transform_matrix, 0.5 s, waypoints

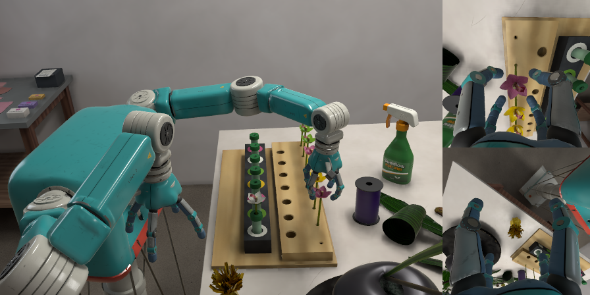R 270 -261 310, 0 0 -100, 0 100 0, 126, tips 0 -73 123, 72 0 123, 0 72 123, -72 0 123. L 564 123 165, -7 4 -100, -59 -81 1, 59, tips 0 36 123, 37 0 123, 0 -36 124, -36 0 124. Base. Camera 562 -931 869, -21 85 -47, 98 20 -7
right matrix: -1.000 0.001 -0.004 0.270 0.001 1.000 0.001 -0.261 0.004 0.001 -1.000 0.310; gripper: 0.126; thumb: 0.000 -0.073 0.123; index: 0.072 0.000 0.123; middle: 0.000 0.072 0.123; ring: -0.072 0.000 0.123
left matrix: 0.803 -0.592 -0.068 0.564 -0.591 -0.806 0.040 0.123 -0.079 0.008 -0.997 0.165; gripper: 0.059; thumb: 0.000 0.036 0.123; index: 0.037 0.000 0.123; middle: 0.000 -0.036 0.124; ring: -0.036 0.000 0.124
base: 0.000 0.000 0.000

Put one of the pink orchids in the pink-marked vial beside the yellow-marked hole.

right matrix: -1.000 0.001 -0.003 0.271 0.001 1.000 0.001 -0.261 0.003 0.001 -1.000 0.310
left matrix: 0.803 -0.592 -0.068 0.562 -0.590 -0.806 0.040 0.125 -0.078 0.008 -0.997 0.126; gripper: 0.038; thumb: 0.000 0.025 0.123; index: 0.027 0.000 0.123; middle: 0.000 -0.025 0.124; ring: -0.025 0.000 0.124
